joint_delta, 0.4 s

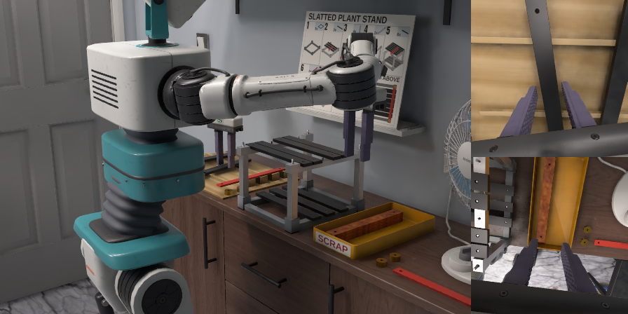R joints 100 51 -89 99 -82 97 -135, 466 -258 232, 0 1 -100, 7 -100 -1, 42. L joints 94 59 -119 78 -82 66 31, 494 437 36, 0 0 -100, -25 97 0, 44. Torso joints 388. Base. Camera -528 -1361 642, 49 83 -27, 86 -51 -2

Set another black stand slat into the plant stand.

L501502500503498500501457 B500500500
